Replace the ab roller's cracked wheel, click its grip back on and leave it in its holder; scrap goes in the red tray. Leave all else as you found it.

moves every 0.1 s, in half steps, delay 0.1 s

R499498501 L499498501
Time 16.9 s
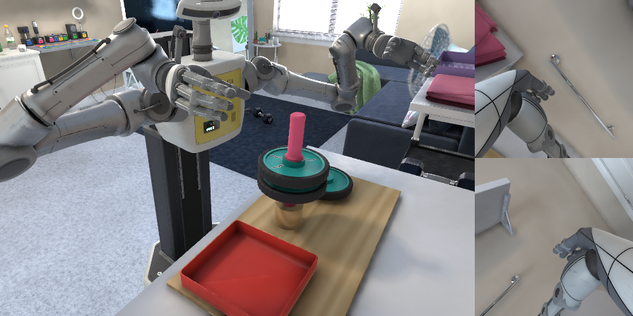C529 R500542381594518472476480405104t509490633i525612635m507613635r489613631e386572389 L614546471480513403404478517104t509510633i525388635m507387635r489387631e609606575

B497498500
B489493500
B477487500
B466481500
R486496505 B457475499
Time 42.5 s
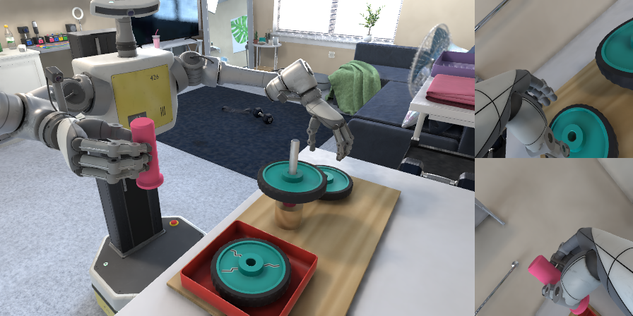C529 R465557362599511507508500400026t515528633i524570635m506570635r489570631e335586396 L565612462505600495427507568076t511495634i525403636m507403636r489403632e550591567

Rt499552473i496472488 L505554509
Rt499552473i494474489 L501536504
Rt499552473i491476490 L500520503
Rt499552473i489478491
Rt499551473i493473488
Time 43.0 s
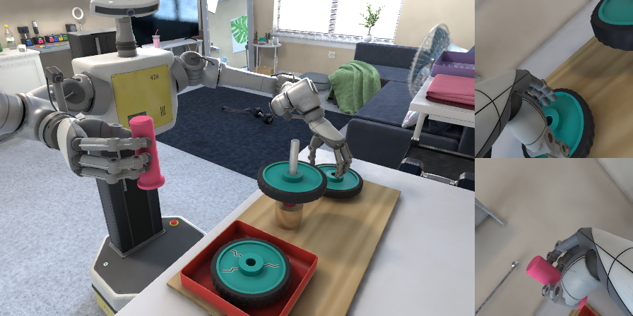C529 R465557362599511507508500400026t515528633i529569635m507571635r489571631e335586396 L567626464501600499427502568076t511495634i525403636m507403636r489403632e549596570

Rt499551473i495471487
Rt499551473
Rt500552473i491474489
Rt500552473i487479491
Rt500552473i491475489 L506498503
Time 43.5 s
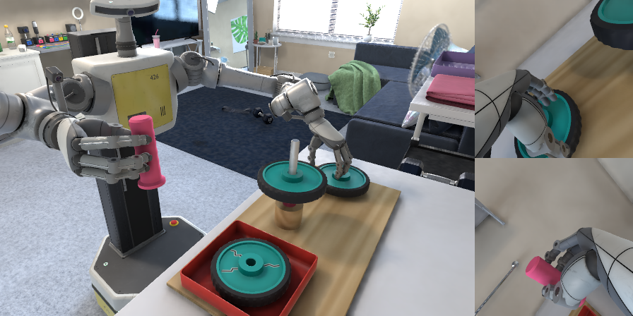C529 R465557362599511507508500400025t515528633i531568635m507571635r489572631e335586396 L567626464501600499427502568076t511495634i525403636m507403636r489403632e549596570

Rt500551473i497470486 L515498505
Rt500551473i495470487 L531498510
Rt500551473i494471487 L543500512
Rt500551473i498469486 L549500512
Rt500551474i497470487 L546498512
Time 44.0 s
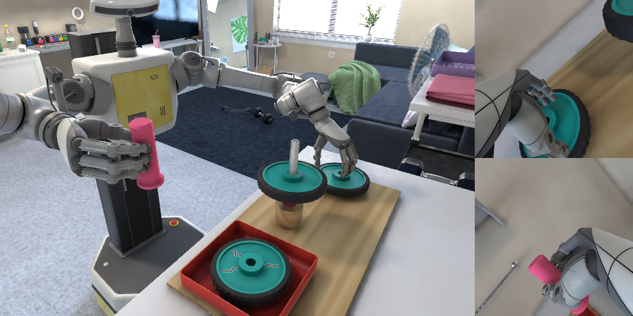C529 R465557362599511507508500400026t515528633i524570635m506571635r489570631e335586396 L573626465501600499427502568076t511495634i525403636m507403636r489403632e549595571

Rt500551473 L536498510
Rt500551473 L524498508
Rt500551473 L510498505
Rt500551473
Rt500551473
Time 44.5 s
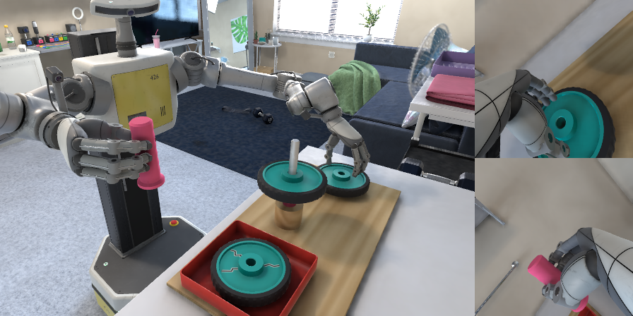C529 R465557362599511507508500400026t515528633i527570635m506571635r489571631e335586396 L581626467501600499427502568076t511495634i525403636m507403636r489403632e549594572

Rt500551473
Rt500551474
Rt500551474
Rt500551474 L500500503t500499500i500502500m500503500r500503500
Rt500551474 L500504503500498500500t500497500i500503500m500505500r500504500
Rt500551474 L500512503500494500500i500503500m500505500r500505500
Rt500551474 L500518503500492500500t501497500i500503500m500505500r500505500
Rt500551474 L500520503500492500500t501497500i500504500m500505500r500505500
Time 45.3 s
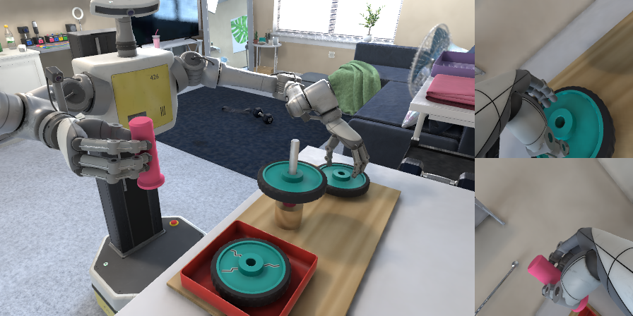C529 R465557362599511507508500400026t515528633i527570635m506571635r489571631e335586396 L581628467501600499424502565068t512492634i525406636m507409636r489409632e549596572

Rt500551474 L500518503500494500500t501497500m500505500r500505500
Rt500551474 L499512501500496500500t501496500i500504500m500505500r500505500
Rt500551474i494470487 L499506501i500504500m500506500r500505500
Rt500551474 Lt501496500i500504500m500506500r500505500
Rt500551474m500485494 Lt501496500i500505500m500501500r500505500
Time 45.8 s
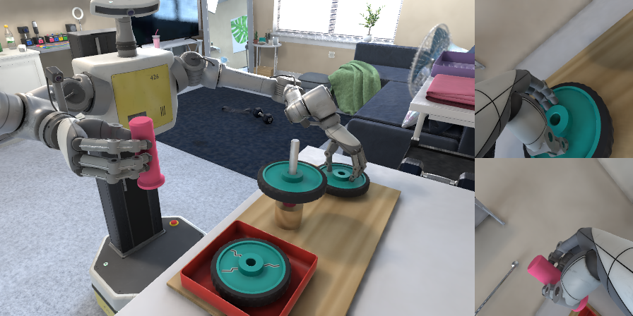C529 R465557362599511507508500400025t515528633i529569635m506571635r489571631e335586396 L581631467501600499422502563057t512488634i525412636m507416636r489416632e549598571

Rt500552473i492471487 Lt501496500i500505500r500505500
Rt500552473 Lt501496500i500505500r500506500
Rt500551473 Lt501495500i500506500r500506500
Rt500551473i497469486 Lt500500499i500506500r500506500
Rt500551473 Lt501490499i500506499m500504499r499500500
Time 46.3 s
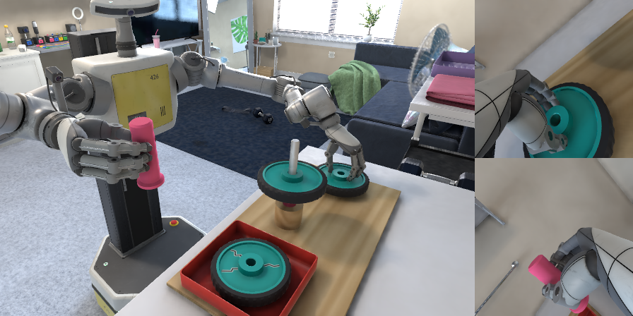C529 R465557362599511507508500400026t515528633i524570635m506570635r489570631e335586396 L581632467501600499422502563049t513483634i525419636m507416636r489425632e549598571

Rt500551473i498469486 Lt503468492i498517495m500510497r500498500
Rt500551473 Lt506449481i497527491m500515495
Rt500551473 L500492503t507446477i497531489m499517495
Rt500551473 L500484503t507446476i497534488m499520494
Rt500551473 L500466503500502500500t507447476r500502500
